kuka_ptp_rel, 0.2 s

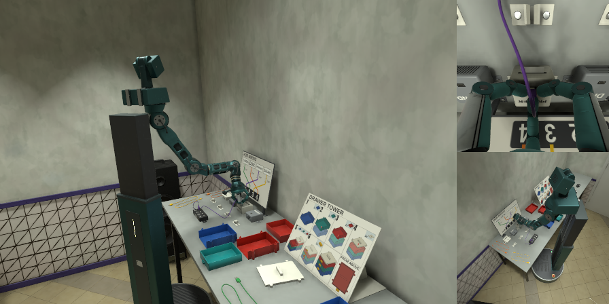R joints 35 24 64 -34 -96 -60, 412 -309 52, 18 -12 -98, 88 46 11, 10, tips 0 -16 135, 14 8 135, -7 4 132. Torso joints 792. Base. Camera -1132 -1316 825, 80 56 -23, 56 -82 -6

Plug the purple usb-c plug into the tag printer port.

PTP_REL {A1 -0.09, A2 4.37, A3 -7.31, A4 -0.28, A5 -1.88, A6 -1.18}
GRIP(14.5)
SET_thumb({thumb_x 0.0, thumb_y 1.3, thumb_z 0.2})
SET_index({index_x -1.1, index_y -0.5, index_z 0.2})
